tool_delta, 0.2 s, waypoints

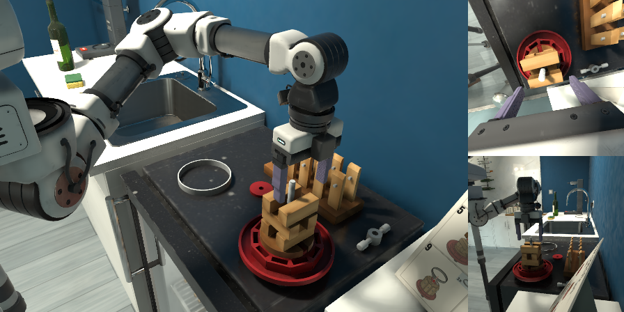R 118 375 492, 0 100 0, 84 0 55, 90. Base. Camera 568, 0 54 84, 100 0 0

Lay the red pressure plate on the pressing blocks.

R528511498500500514486 B500500500
